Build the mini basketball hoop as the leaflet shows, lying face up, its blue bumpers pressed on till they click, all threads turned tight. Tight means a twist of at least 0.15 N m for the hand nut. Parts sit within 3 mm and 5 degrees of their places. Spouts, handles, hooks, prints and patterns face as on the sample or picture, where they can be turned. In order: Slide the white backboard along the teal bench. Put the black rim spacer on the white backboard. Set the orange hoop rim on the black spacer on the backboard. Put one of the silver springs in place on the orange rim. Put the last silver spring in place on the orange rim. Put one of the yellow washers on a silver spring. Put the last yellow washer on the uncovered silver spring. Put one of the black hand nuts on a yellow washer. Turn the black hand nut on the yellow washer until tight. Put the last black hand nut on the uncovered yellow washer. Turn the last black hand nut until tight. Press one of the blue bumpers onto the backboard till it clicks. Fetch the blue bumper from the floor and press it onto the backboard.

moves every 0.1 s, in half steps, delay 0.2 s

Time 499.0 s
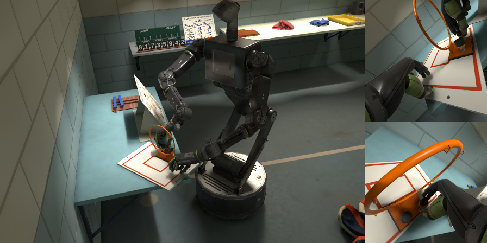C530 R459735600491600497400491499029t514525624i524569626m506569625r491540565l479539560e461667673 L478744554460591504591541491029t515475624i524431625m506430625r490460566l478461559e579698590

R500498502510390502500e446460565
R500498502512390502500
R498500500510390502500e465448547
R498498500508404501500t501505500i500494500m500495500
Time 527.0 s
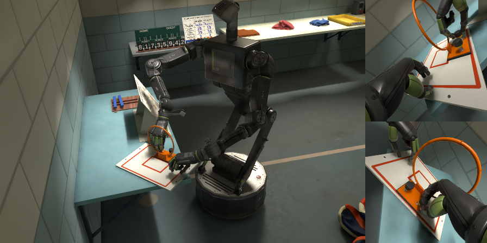C530 R456735599491600497456493410021t515531624i524567625m506566625r490540566l479539559e447659692 L478744554460591504591540491030t515475624i524431625m506430625r490460566l478461559e579698590

R502498498490612498500t503522492i498488496m500488495l501500497e557540429
R502498498491612496500m500490496r500500497 Lt500513501
R498496498491612496500i498489497m500490496r500500497l501501498e575526422
R498496498492598499500t503521492l501500498
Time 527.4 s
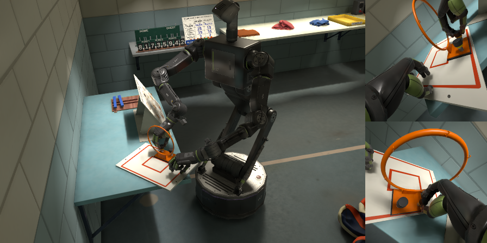C530 R456735599491600497402491481015t515533624i524564625m506562625r490540563l479539557e460671677 L478744554460591504591541491029t515475624i524431625m506430625r490460566l478461559e579698590

R498496500496558501500r500500497l500500498
Rl500500498
Rm499490496r500500497l500500498
hold
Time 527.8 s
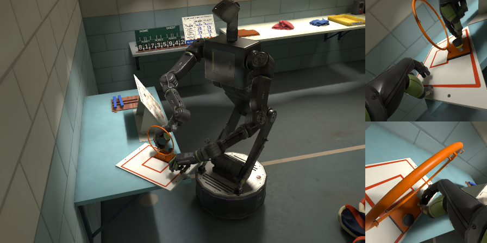C530 R456735599491600497404492526015t514533624i524564625m506562625r491540560l479539554e469673667 L478744554460591504591541491029t515475624i524431625m506430625r490460566l478461559e579698590

R500496502500502500500t502514496i499493498m500493498l500500499
R498496500498504500500t500503499i500498499m501499499r500500501l500500501
R498498500500494500500t500498500i500501500m501502500 Lt499514502
R500498500504450503500t500497500i500504500m500504500
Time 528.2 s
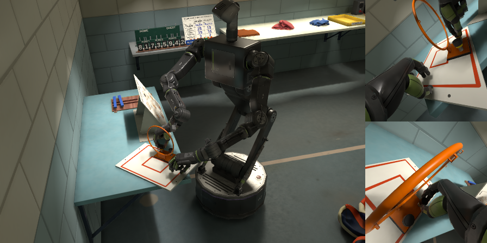C530 R456735599491600497404492527016t514532624i524564625m506562625r491540558l479540553e470673667 L478744554460591504591541491029t515475624i524431625m506430625r490460566l478461559e579698590

R502498502508408503500t500496500i500505500m500504500e433480559
R501498504509392504500i500503500
R499500504511390504500m500502500e432464573
R500500502512390502500t501498500r500500503l500500502
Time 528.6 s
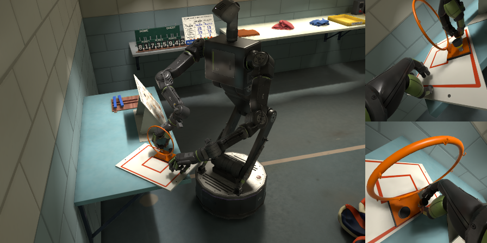C530 R456734599490599497402490483024t514528624i524568625m507566625r491540559l479540554e462672674 L478744554460591504591541491029t515475624i524431625m506430625r490460566l478461559e579698590

R500498500510390502500r500500504l500500504e450456566
R502500500510392502500m500501500r500499503
R502500502508402501500t500504500i500496500m500495500r499500505l500500504
R498498500504440501500m500495500
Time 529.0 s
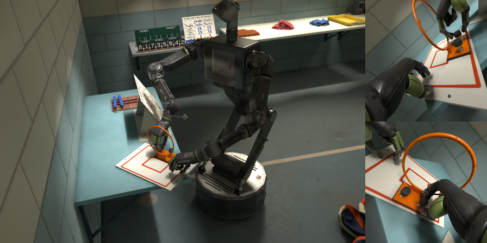C530 R456735599490599497454493411027t515526624i524568625m507568625r491540563l479539557e448661690 L478744554460591504591541491030t515475624i524431625m506430625r490460566l478461559e579698590

R498496498500476500500i500495500
Rt500503501i500495500m500502500
R502498500498506500500t500498501i500495500
R502498500496548497500t501505499i499498499m500496499r500501499 Lt499513501
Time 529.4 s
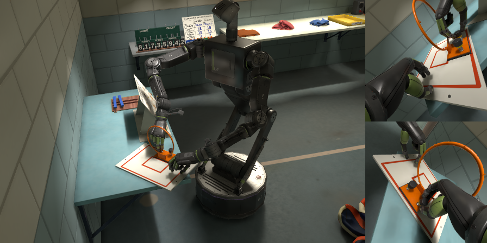C530 R455735599490599497481495402020t515530624i524564625m507565626r490540566l478539560e446657692 L478744554460591504591541491030t515475624i524431625m506430625r490460566l478461559e579698590

R500500500492588497500t502515495i498494498m499490497r500500497l501500498
R500500500491608496500t502519493i498491497m499488496
R500498500488612498500t502520493i498490497m499489496r500500497l501500497
R500498500490612498500t502521492i498488496m500488495r500500497e557540433
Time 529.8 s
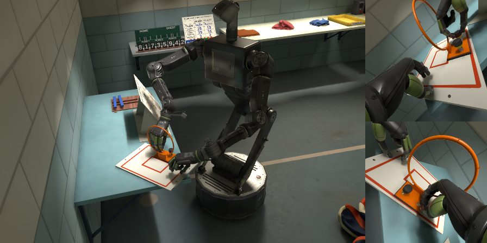C530 R456735599491600497434492426016t515532624i524563625m506563625r490540564l479539558e451667689 L478744554460591504591540491030t515475624i524431625m506430625r490460566l478461559e579698590

R500498500491610496500t502522492r500500497l501500498
R500496500491610496500t502522491r500500497l500500498e571516419
R500496500492600499500r500500497l500500498
R500496500496560499500
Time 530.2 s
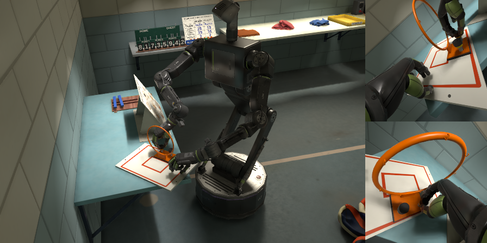C530 R456735599492600496400492499015t515533624i524562625m506563625r490540561l479540555e464674673 L478744554460591504591541491029t516475624i524431625m506430625r490460566l478461559e579698590

R500496502498520500500r500501497l500501498
hold
hold
R498496502500504500500t503516495i498492497m499491496l500500499 Lt498513501
